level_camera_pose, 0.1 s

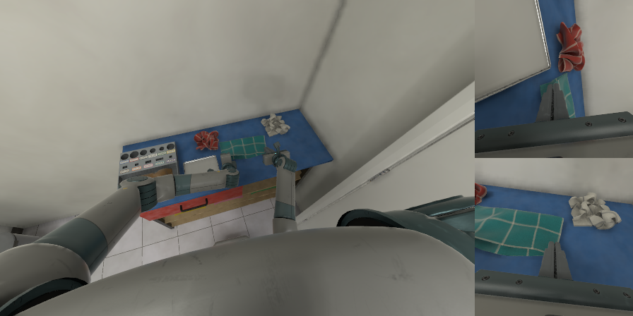R 169 801 553, -17 62 77, 98 0 22, 2. L -75 801 510, -18 57 80, -12 -82 56, 2. Base. Head -12 58. Camera 1610, 0 85 53, 100 0 0
R542700388483562577598500522002 L481700377482557580488418556002 B500500500 E500500

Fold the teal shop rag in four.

R542701387483562577598500522002 L481701376482557580488418556000
